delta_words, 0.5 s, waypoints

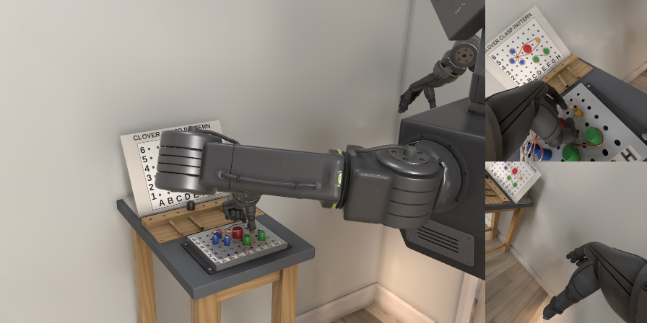R 478 345 1289, 0 100 0, -67 0 74, 81, tips 13 -10 103, 18 89 104, 3 90 105, -11 90 102, -24 88 86. L 12 558 1036, 13 99 7, 46 0 -89, 9, tips 15 -24 91, 15 -53 92, 6 -37 56, -8 -35 50, -18 -34 45. Base. Camera 1378, 0 35 94, 100 -1 0

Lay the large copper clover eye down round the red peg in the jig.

R right 0 tipaway 0 L right 2 down 3 close 9t500497498i501506498m500500501r500500501l500500501 B500500500
